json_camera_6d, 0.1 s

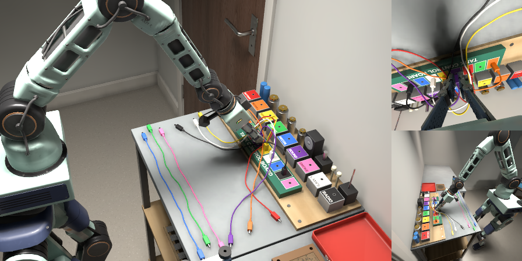R 177 16 1387, 53 46 71, -38 -62 68, 11. Base. Camera 1009, 0 -74 -67
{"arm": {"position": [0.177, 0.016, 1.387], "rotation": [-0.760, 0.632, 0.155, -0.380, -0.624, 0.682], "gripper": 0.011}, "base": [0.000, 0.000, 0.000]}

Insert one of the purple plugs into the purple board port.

{"arm": {"position": [0.176, 0.021, 1.392], "rotation": [-0.765, 0.627, 0.150, -0.380, -0.627, 0.680], "gripper": 0.000}, "base": [0.000, 0.000, 0.000]}
